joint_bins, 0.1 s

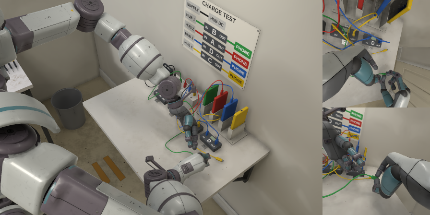R joints 78 62 -120 121 -33 -73 142, 585 -269 864, 61 16 -78, 77 -34 53, 0, tips 24 43 134, 27 69 135, 9 55 80. L joints 96 20 -118 89 114 -28 91, 604 -196 897, -48 -80 -36, -55 -4 83, 10, tips 21 -37 153, 23 -79 155, 8 -55 93. Torso joints 543. Base. Camera 73 -696 1882, 41 55 -73, 80 -60 0

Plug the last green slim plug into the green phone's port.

129 131 127 127 121 135 128 1 128 128 128 128 128 128 128 128 128 127 126 128 126 128 128 129 22 128 128 128 128 128 128 128 128 128 128 128 128 128
